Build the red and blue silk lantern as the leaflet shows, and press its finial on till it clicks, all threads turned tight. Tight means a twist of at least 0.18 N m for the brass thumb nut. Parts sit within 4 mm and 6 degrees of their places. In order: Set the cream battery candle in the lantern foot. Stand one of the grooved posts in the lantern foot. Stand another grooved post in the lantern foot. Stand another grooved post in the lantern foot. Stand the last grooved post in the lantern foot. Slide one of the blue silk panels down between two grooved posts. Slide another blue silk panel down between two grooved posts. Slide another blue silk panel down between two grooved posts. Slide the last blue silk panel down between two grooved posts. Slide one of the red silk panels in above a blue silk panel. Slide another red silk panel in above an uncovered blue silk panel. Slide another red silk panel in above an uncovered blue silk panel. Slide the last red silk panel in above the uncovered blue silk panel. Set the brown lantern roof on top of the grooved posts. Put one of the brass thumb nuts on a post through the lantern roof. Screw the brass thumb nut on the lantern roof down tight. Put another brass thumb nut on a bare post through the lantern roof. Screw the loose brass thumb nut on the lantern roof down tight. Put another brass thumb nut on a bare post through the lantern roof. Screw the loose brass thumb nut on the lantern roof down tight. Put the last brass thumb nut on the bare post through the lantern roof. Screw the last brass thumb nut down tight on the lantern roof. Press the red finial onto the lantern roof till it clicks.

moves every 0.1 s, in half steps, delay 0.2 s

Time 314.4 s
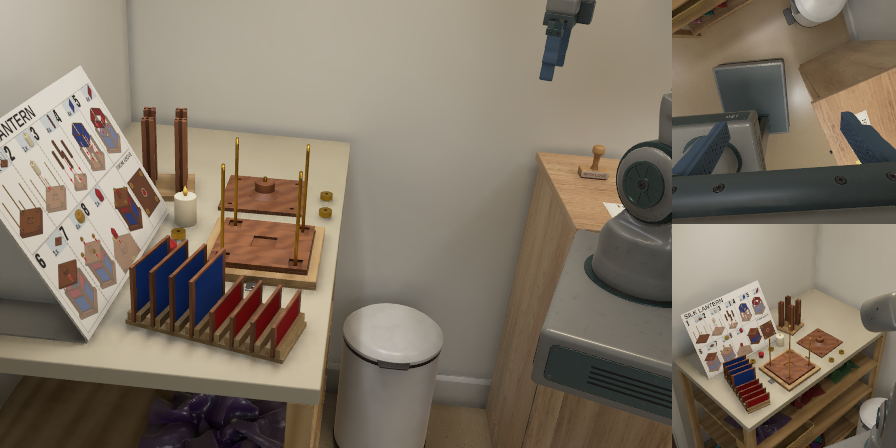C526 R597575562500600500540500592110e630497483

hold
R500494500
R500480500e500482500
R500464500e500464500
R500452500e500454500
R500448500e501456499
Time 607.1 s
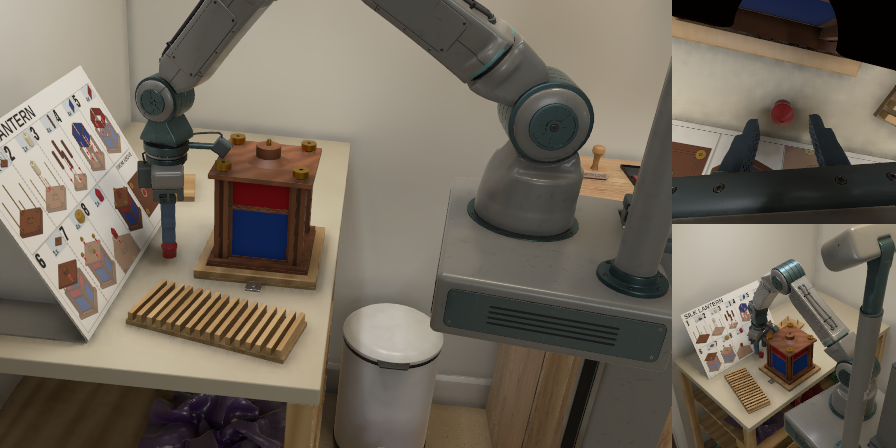C526 R441645521500600500524500403048e499522505

R500532500
R500516500
R500506500
hold
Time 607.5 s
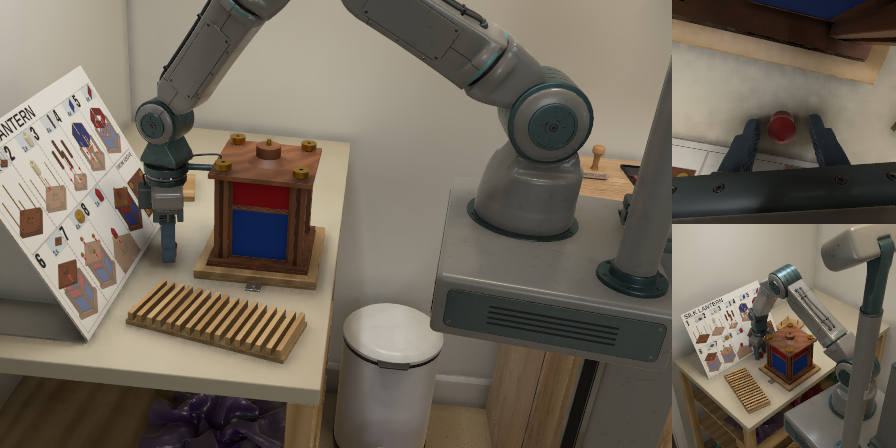C526 R441654521500600500524500403048e496528505

R501500501500500500460
R501500501500500500460
R500500500499500501460
R500500500500500500490
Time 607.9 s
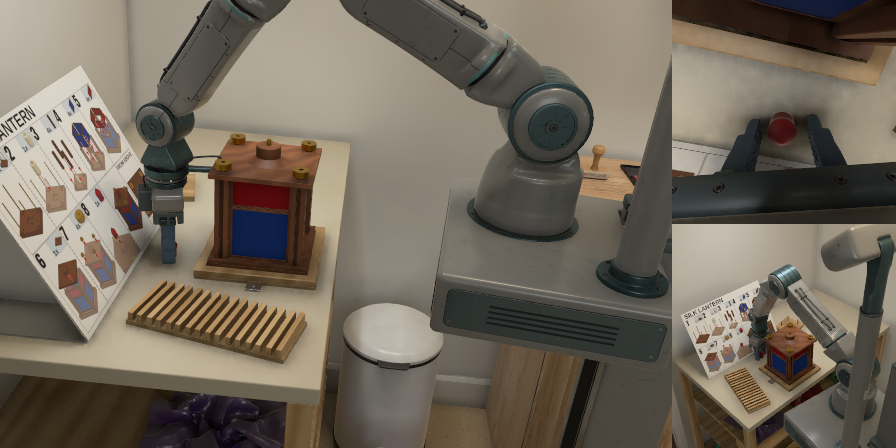C526 R441655521500600500524500403044e495528505

R500500500500500500490
R500500500500500500490
hold
hold
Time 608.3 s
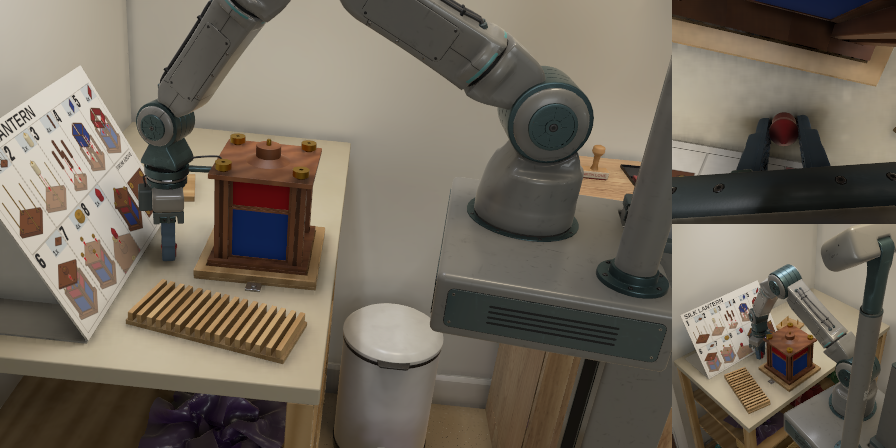C526 R441655522499600500524500403025e496528506

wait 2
R500480500
R500456500
R501426499
R501402499
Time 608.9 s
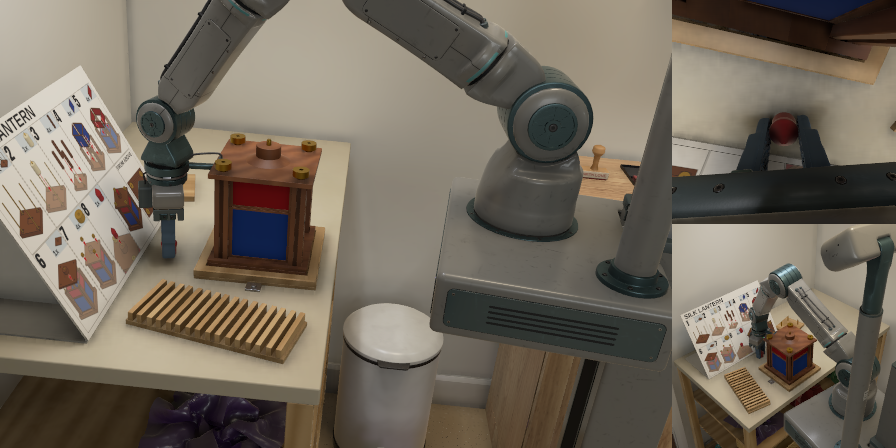C526 R441652522499600500524500403025e496527505

R507382501500498500500
R519372504499494499500
R533370506499488499500
R548376507500484500500
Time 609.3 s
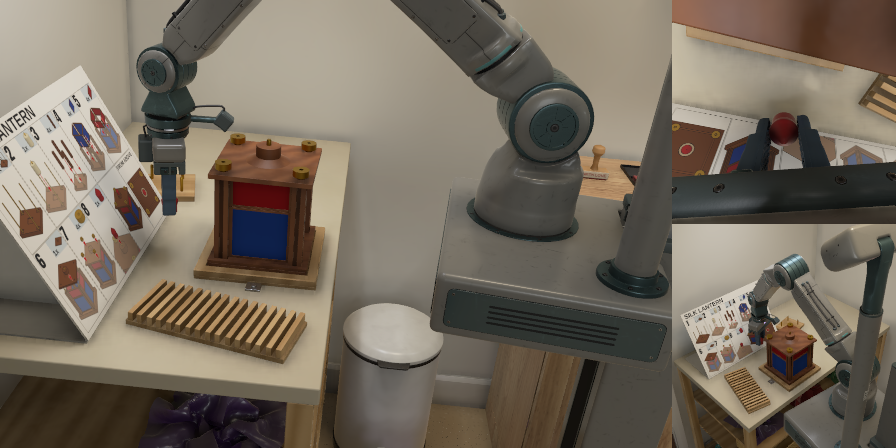C526 R442630522499600500525500403025e504515503

R567390510501476499500
R584404512500470497500e600430513
R603422516499464499500
R614442518500460500500
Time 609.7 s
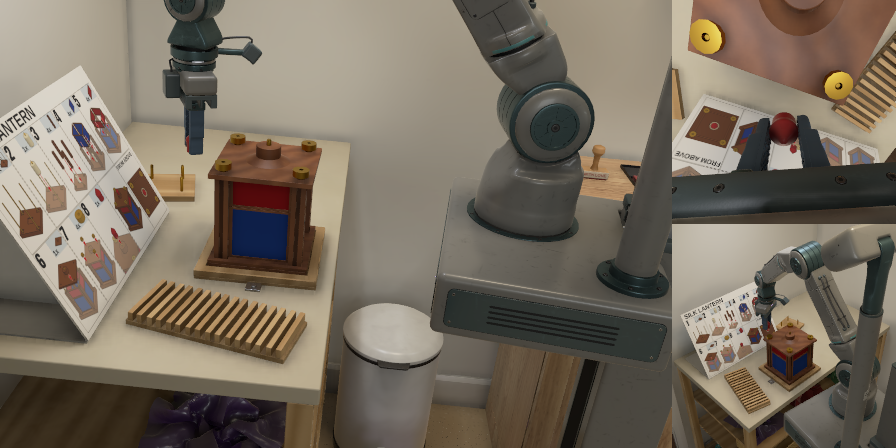C526 R454605523499600500539500408025e522498503

R607474514500462500500
R585504511500470497500
R550526508500482497500
R517532505
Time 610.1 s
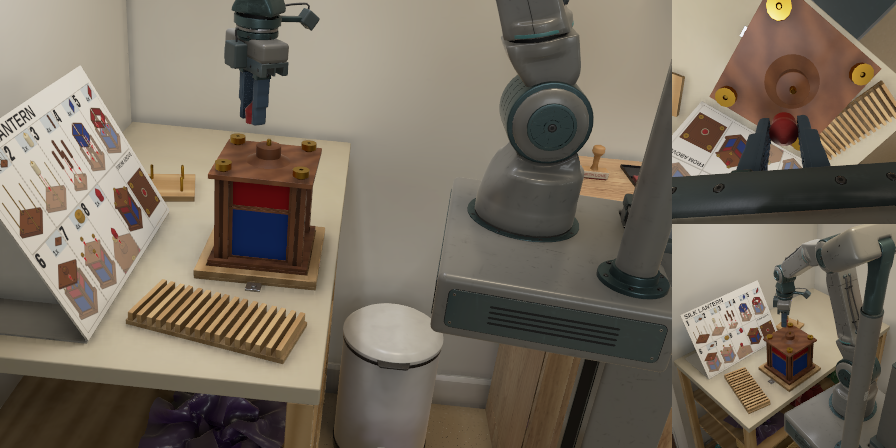C526 R474595527498600499560501420025e544486506

R503524500
hold
hold
hold
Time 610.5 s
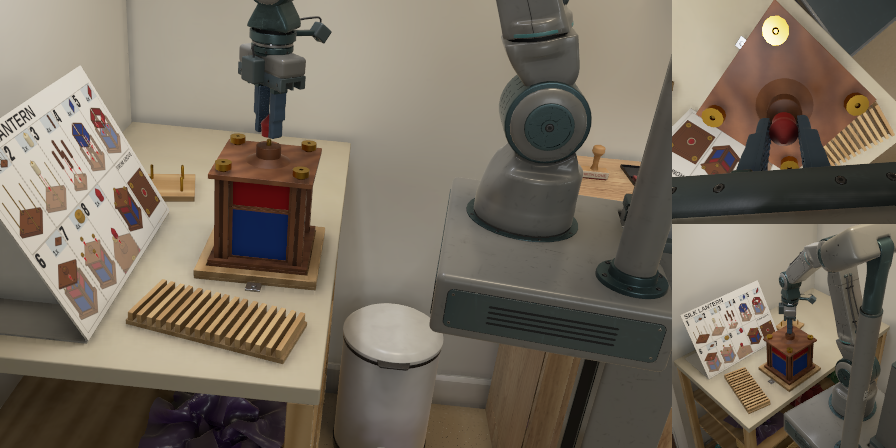C526 R480601528500600499566500425025e545486507

hold
R500502500
R500506500
R500510500
R500512500
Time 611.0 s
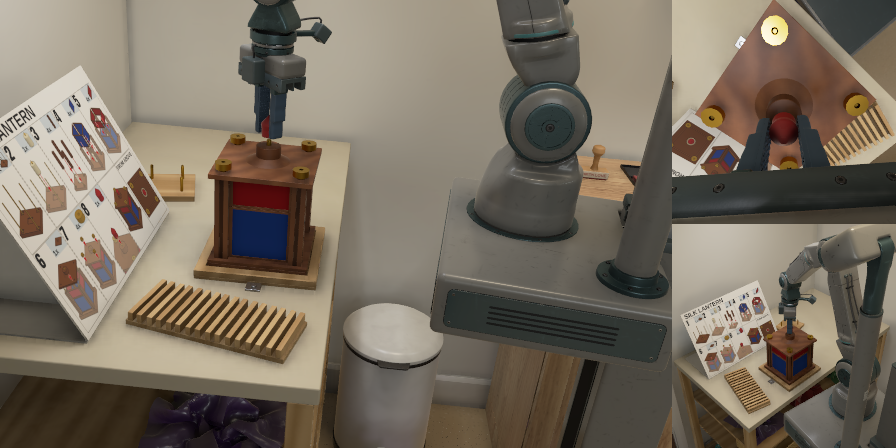C526 R481601528499600499566500425025e545486507

R500512500
R500510500
R500510500
R500508500
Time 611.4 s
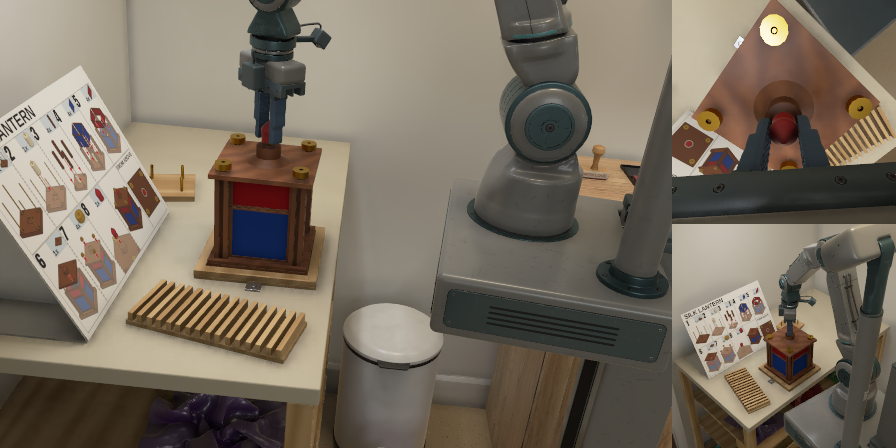C526 R481603528500600499566500425025e544487507

hold
R500500500
hold
hold
hold
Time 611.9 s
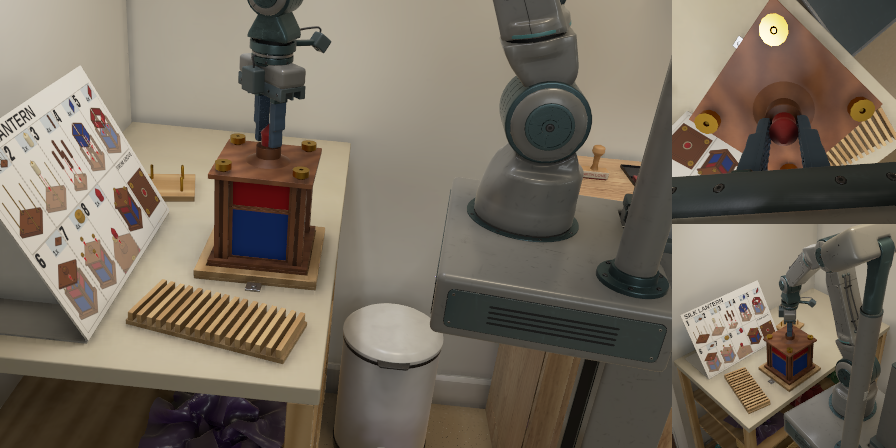C526 R481604528499600499566500425025e543487507

hold
hold
R499504501
R499508501
R500512500
R500516500
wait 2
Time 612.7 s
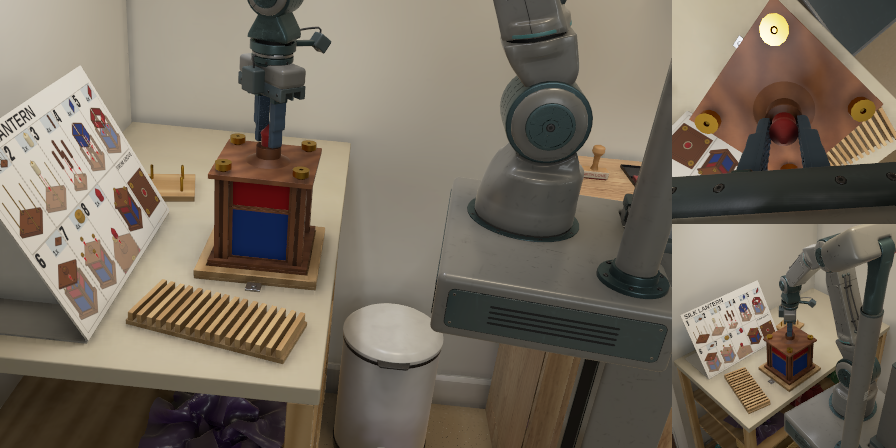C526 R480604528499600499566500425025e543487507

R500506500
R500500500
R500498500
hold
hold
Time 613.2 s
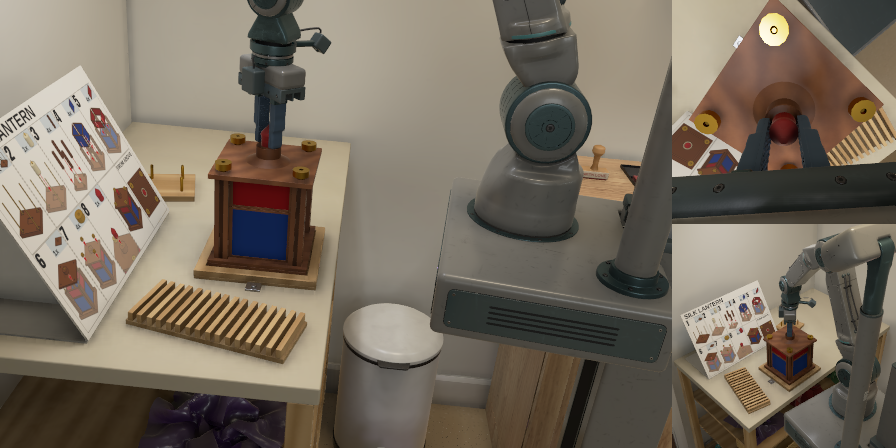C526 R480604528499600500566500425025e543487507

hold
R500496500
hold
hold
R500500500
hold
hold
hold
R500500500500500500522
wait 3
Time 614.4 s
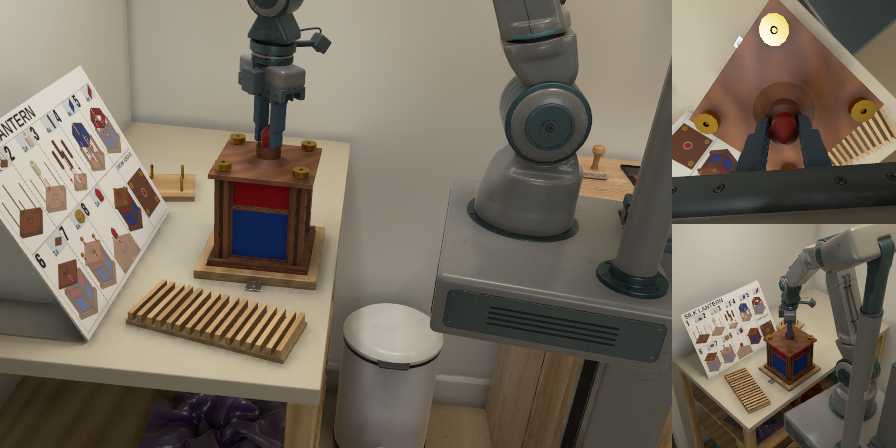C526 R480604528499600500566500425027e543487507

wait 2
R500480500
R500458500
R503432500
R507416498500500500511
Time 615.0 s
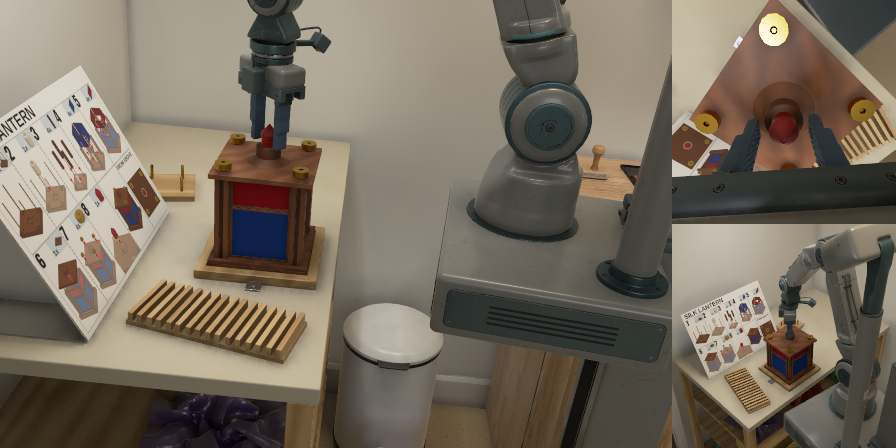C526 R480603528499600500566500425047e544487507

R521406495
R539408490499500499526
R556422484
R561440481500500500507
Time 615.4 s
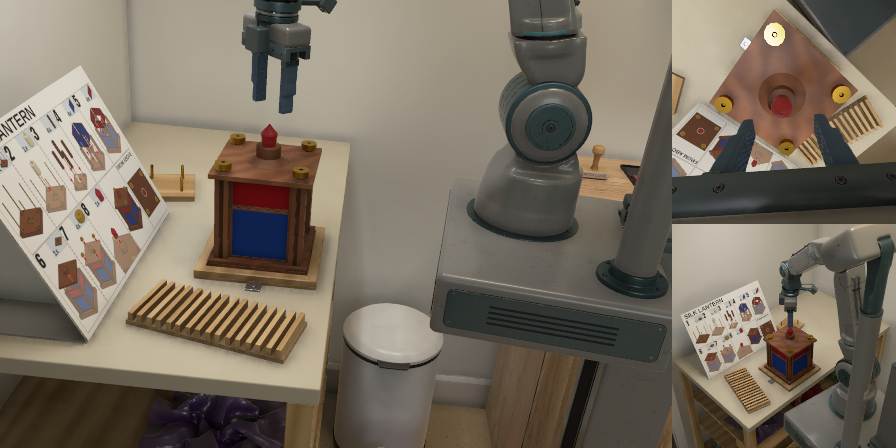C526 R482586527499600500566500425058e556483505

R553462484
R536476490
R515490495
R504498498
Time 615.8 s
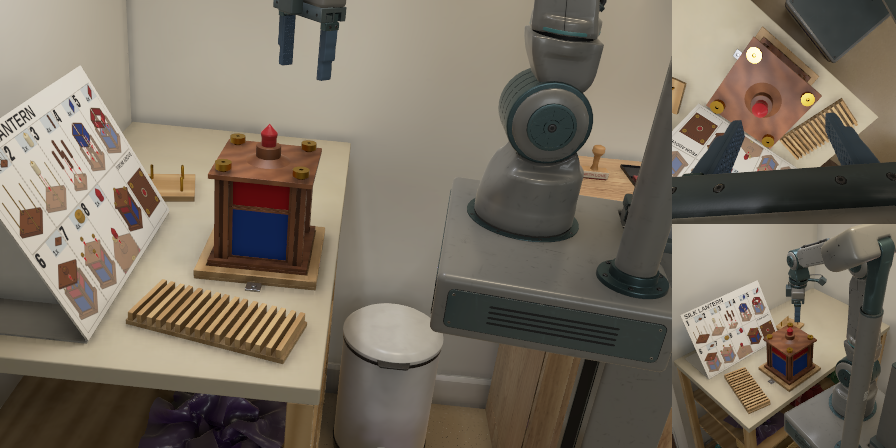C526 R494573524499600500566501425080e573480503

hold
hold
hold
hold
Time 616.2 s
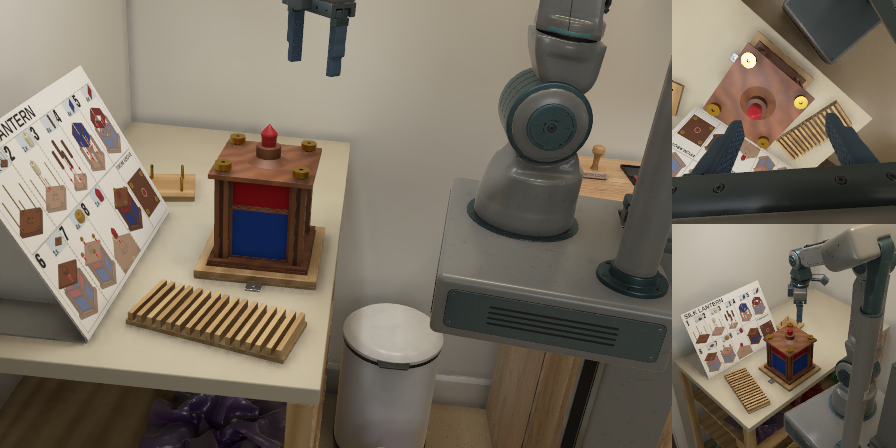C526 R496571523499600499566500425080e576480503

hold
hold
hold
hold
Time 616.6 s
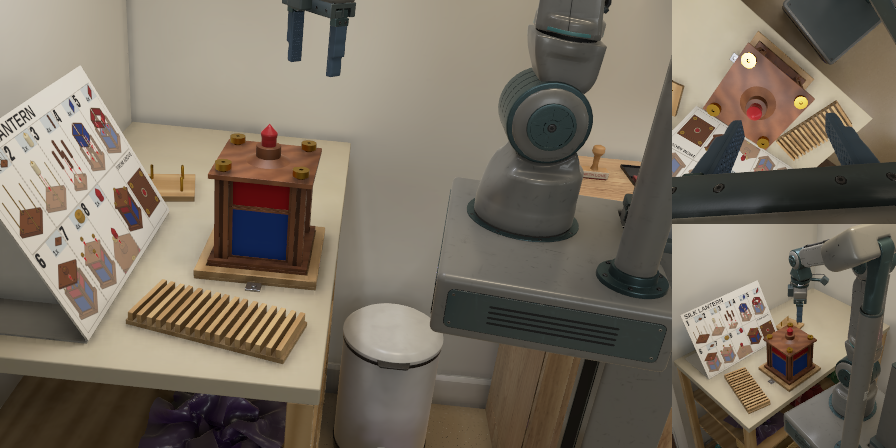C526 R496571523499600499566500425080e576480503

hold
hold
hold
hold
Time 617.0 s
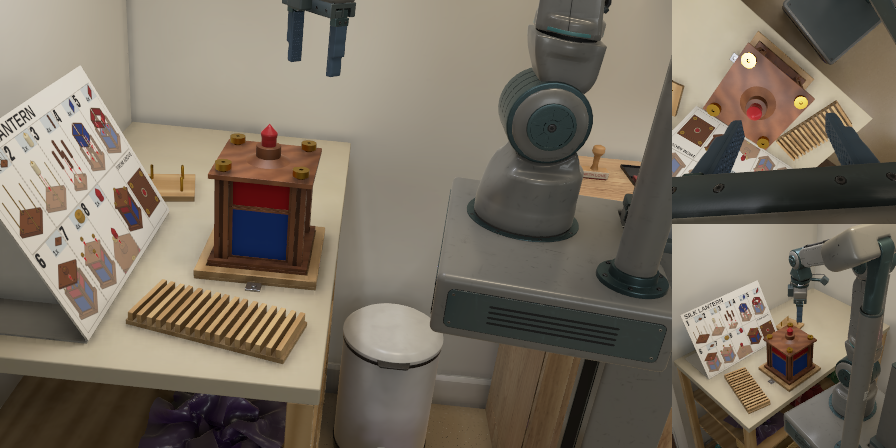C526 R496571523499600499566500425080e576480503

done
